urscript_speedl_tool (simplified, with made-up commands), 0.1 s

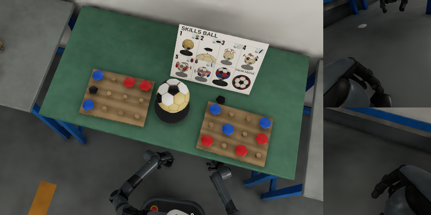R 324 2208 380, -41 91 4, 21 6 98, 24, tips 17 18 124, 26 74 125, 6 44 75, -13 40 67. L 54 2287 367, 18 92 -35, -81 -7 -59, 12, tips 15 -27 123, 25 -65 125, 6 -45 63, -14 -42 56. Base. Camera 2334, 0 95 33, 100 0 0

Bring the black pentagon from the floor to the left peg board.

right: speedl(in_tool([0.000, 0.000, 0.000, 0.00, 0.00, 0.00]), a=5)
right: rq_move(191)
right: set_thumb([0.000, 0.000, 0.000])
right: set_index([0.000, 0.000, 0.000])
right: set_middle([0.000, 0.000, 0.000])
right: set_ring([0.000, 0.000, 0.000])
left: speedl(in_tool([0.025, 0.068, -0.081, -0.05, -0.02, 0.12]), a=5)
left: rq_move(254)
left: set_thumb([0.000, 0.000, 0.000])
left: set_index([0.000, 0.000, 0.000])
left: set_middle([0.000, 0.000, 0.000])
left: set_ring([0.000, 0.000, 0.000])
set_base([0.000, 0.000, 0.00])
